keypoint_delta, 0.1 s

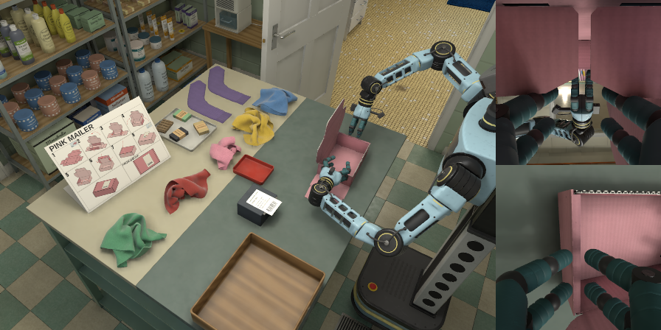R 488 1138 1272, -16 95 -28, -47 -32 -82, 10, tips 18 -13 131, 19 13 131, -19 13 131, -19 -14 131. L 385 1145 1083, 51 14 85, -85 -1 52, 39, tips 18 29 131, 19 -26 130, -19 -31 131, -19 31 131. Base. Camera 1233, 1 73 69, 100 -1 0

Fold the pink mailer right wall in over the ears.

R510515518477485463486485480t500505498i500492497m500492497r500507497 L501504500494500505507500497t500502500i500495501m500500500r500500500 B500500500
